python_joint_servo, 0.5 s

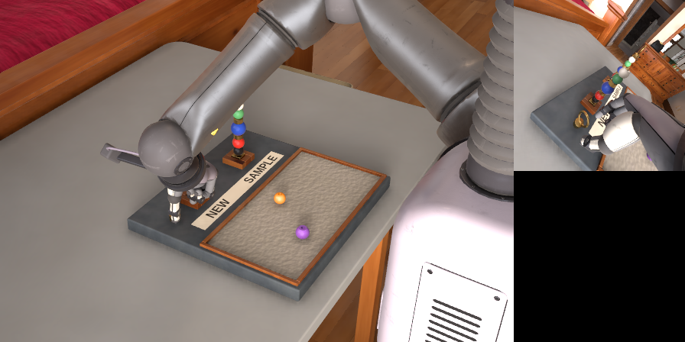R joints 119 20 40 101 87 78 -18, 510 -145 55, 19 2 -98, 8 -100 0, 22, tips 13 15 105, 13 64 105, 5 37 63, -8 34 56. Torso joints 625. Base. Camera -45 527 713, 44 -70 -57, -84 -54 1
arm.servo_j([2.069, 0.345, 0.690, 1.768, 1.520, 1.367, -0.318])
arm.gripper.move(0.022)
arm.move_thumb(0.013, 0.015, 0.105)
arm.move_index(0.013, 0.064, 0.105)
arm.move_middle(0.005, 0.037, 0.063)
arm.move_ring(-0.008, 0.034, 0.056)
torso.move(0.625)
base.move(0.000, 0.000, 0.000)

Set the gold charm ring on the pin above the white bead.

arm.servo_j([2.033, 0.330, 0.685, 1.719, 1.506, 1.346, -0.331])
arm.gripper.move(0.015)
arm.move_thumb(0.013, 0.021, 0.105)
arm.move_index(0.013, 0.060, 0.105)
